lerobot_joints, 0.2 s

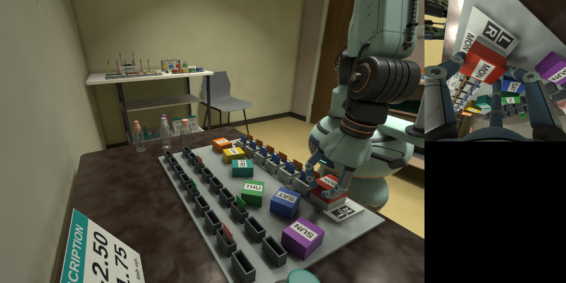R joints -51 28 118 -27 38 58, 274 292 71, 9 -18 -98, 96 29 3, 53, tips 0 -61 149, 14 14 148, -17 14 148. Torso joints 287. Base. Camera 607 656 376, -17 -90 -40, -98 19 -3
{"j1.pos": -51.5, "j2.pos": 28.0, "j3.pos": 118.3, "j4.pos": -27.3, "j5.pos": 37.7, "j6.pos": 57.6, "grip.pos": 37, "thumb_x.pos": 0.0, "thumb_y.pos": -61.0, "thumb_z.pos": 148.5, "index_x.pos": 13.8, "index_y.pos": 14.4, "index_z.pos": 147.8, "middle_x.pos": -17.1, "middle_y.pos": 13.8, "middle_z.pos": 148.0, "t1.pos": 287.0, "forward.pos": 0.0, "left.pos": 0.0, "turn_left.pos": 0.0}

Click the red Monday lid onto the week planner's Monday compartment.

{"j1.pos": -51.5, "j2.pos": 27.8, "j3.pos": 118.2, "j4.pos": -27.0, "j5.pos": 38.0, "j6.pos": 57.0, "grip.pos": 39, "thumb_x.pos": 0.0, "thumb_y.pos": -63.3, "thumb_z.pos": 148.5, "index_x.pos": 16.9, "index_y.pos": 15.2, "index_z.pos": 147.8, "middle_x.pos": -18.0, "middle_y.pos": 14.6, "middle_z.pos": 148.0, "t1.pos": 287.1, "forward.pos": 0.0, "left.pos": 0.0, "turn_left.pos": 0.0}
